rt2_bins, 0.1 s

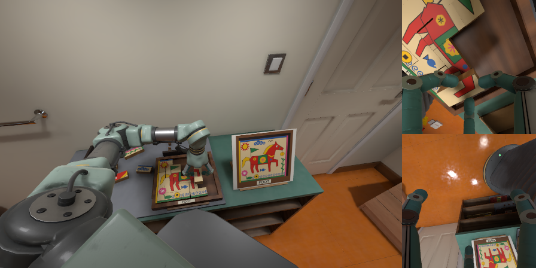R 267 -383 1098, 0 0 -100, 0 100 0, 142, tips 0 -82 147, 71 41 147, -71 41 147. L 407 252 842, 0 0 -100, 81 59 0, 37, tips 0 25 132, 24 -13 132, -24 -13 132. Base. Camera 96 42 1417, 63 39 -68, 52 -85 0

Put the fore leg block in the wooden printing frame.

0 128 128 128 128 128 128 0 128 128 128 128 128 128 128 128 128 128 128 128 127 127 129 216 128 128 128 128 128 128 128 128 128 128 128 128
